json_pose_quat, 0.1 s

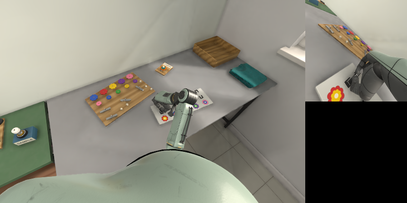R 546 179 21, 3 8 -100, 33 94 9, 3, tips 23 40 128, 25 72 130, 8 53 79, -13 50 70. Base. Head 24 54. Camera 97 30 740, 54 24 -81, 41 -91 0
{"arm": {"position": [0.546, 0.179, 0.021], "rotation": [0.006, 0.170, 0.985, 0.042], "gripper": 0.003, "thumb": [0.023, 0.040, 0.128], "index": [0.025, 0.072, 0.130], "middle": [0.008, 0.053, 0.079], "ring": [-0.013, 0.050, 0.070]}, "base": [0.000, 0.000, 0.000], "head": [0.420, 0.944]}

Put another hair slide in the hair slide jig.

{"arm": {"position": [0.547, 0.179, 0.024], "thumb": [0.022, 0.040, 0.128], "index": [0.024, 0.072, 0.130], "middle": [0.008, 0.053, 0.086], "ring": [-0.013, 0.048, 0.078]}}
